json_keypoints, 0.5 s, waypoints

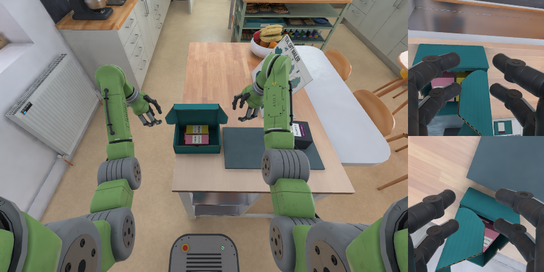R 627 -165 178, 15 25 -96, -90 -37 -24, 40, tips 18 -28 147, 18 28 147, -18 28 147, -18 -28 147. L 610 214 161, 16 -32 -93, 99 11 13, 32, tips 18 24 146, 18 -24 146, -18 -24 147, -18 24 147. Base. Head 0 55. Camera 109 0 736, 57 0 -82, 0 -100 0
{"right": {"points": [608.5, -195.2, 292.4, 653.9, -154.1, 185.0, 600.2, -176.1, 170.5], "thumb": [18.5, -28.1, 146.7], "index": [18.4, 27.7, 146.7], "middle": [-18.4, 27.7, 146.8], "ring": [-18.4, -27.9, 146.8]}, "left": {"points": [591.2, 252.6, 273.1, 636.0, 217.3, 164.4, 584.5, 211.4, 157.6], "thumb": [18.4, 24.2, 146.4], "index": [18.4, -24.1, 146.2], "middle": [-18.4, -23.9, 146.5], "ring": [-18.4, 24.0, 146.5]}, "base": [0.0, 0.0, 0.000], "head": [-0.001, 0.959]}

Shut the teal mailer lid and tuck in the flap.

{"right": {"points": [608.1, -194.3, 292.1, 653.7, -153.5, 184.6, 600.2, -175.4, 170.1], "thumb": [18.5, -28.2, 146.6], "index": [18.4, 27.9, 146.6], "middle": [-18.4, 28.0, 146.7], "ring": [-18.4, -28.1, 146.8]}, "left": {"points": [637.8, 257.1, 289.8, 677.1, 210.7, 182.3, 626.9, 238.0, 168.2], "thumb": [18.4, 27.7, 146.4], "index": [18.4, -27.6, 146.2], "middle": [-18.4, -27.6, 146.6], "ring": [-18.4, 27.5, 146.6]}, "head": [0.002, 0.958]}
